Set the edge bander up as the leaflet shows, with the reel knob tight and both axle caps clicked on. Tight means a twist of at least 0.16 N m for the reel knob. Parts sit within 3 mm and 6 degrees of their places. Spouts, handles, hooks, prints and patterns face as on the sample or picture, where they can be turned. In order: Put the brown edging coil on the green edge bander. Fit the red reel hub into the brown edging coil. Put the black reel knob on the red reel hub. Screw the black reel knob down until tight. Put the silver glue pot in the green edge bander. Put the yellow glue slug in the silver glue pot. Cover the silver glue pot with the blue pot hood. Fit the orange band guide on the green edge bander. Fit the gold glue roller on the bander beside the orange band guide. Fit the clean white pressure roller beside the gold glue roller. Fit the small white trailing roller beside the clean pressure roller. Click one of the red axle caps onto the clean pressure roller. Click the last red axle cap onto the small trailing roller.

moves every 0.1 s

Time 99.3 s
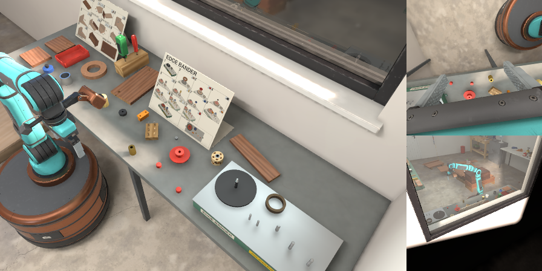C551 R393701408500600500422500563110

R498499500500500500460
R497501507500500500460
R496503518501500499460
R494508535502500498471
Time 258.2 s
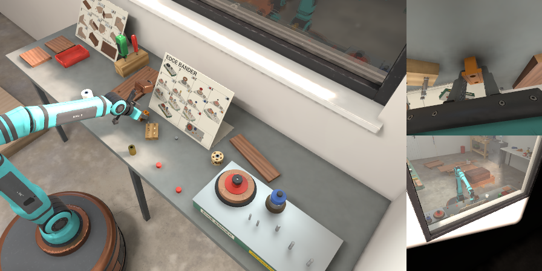C551 R430788523542579544427501568029

R503453497501502500500
R508440493500504500500
R517434485501508500500
R527436476500511500500
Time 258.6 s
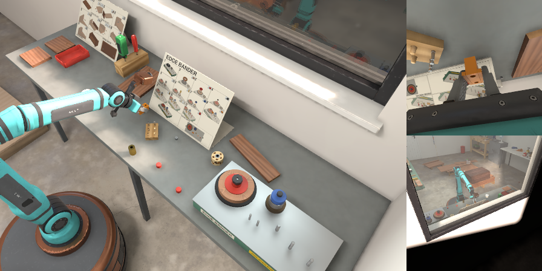C551 R432772522543579543429500570029

R537445465500515499500
R545456455500517499500
R549468448500519499500
R551477442500521499500
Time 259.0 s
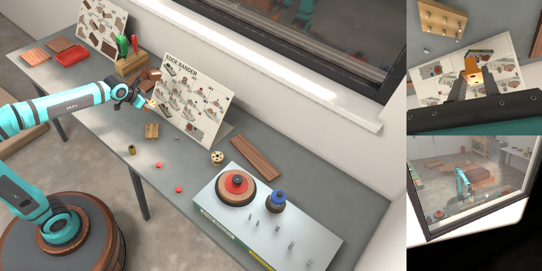C551 R444757510549579536441500581029

R551484439500522499500
R550488436499522499500
R549491435499522499500
R548492434499522499500
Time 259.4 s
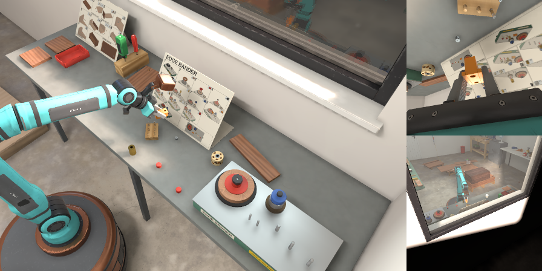C551 R460753491556579524461499592029

R547494433499523499500
R546495432500523499500
R546495432499523499500
R545496432499522499500
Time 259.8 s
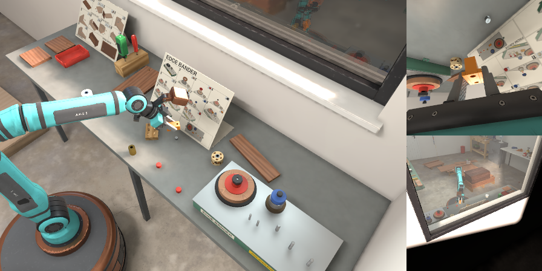C551 R474751470561579510484499599029

R545497433499522499500
R545497433499522499500
R545497433499521499500
R546498433499521499500
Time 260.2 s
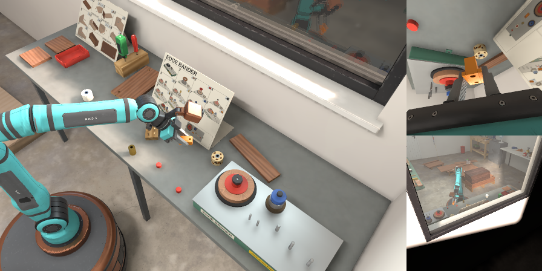C551 R488750450562579496507499600029

R546499434499520499500
R547499434499520500500
R547500435499519500500
R547501436499519500500
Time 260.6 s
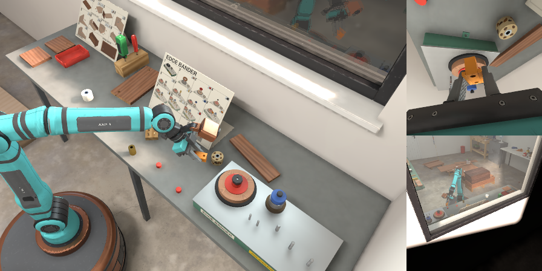C551 R502750429559579483528500596029

R548502437499518500500
R548503438499517500500
R550504439500516500500
R550506440500515500500
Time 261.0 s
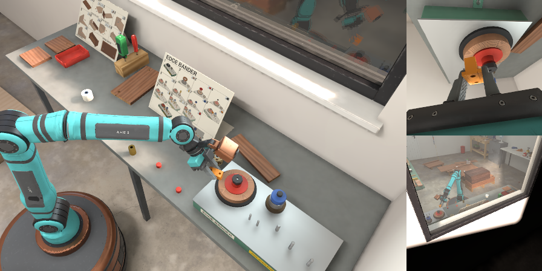C551 R517751410555579472546500589029

R551507441500514500500
R552509442499513500500
R553511445499512500500
R552512448499512499500
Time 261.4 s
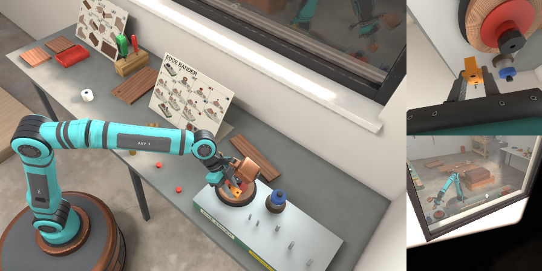C551 R533753392549579465558500581029

R548513454499510499500
R542512460500508499500
R533511469500506499500
R524510478
